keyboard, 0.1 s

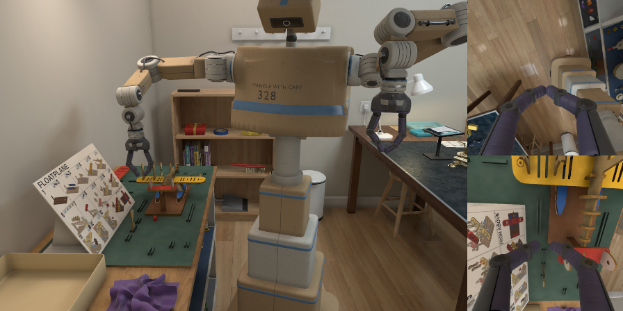R -370 501 1310, 4 100 0, 100 -4 -3, 13, tips 0 -15 146, 0 14 146. L 397 275 892, 0 100 0, -94 0 33, 0, tips 0 9 145, 0 -5 146. Base. Camera 667, 0 31 95, 100 1 0

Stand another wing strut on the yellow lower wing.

R> a2 f7 s21
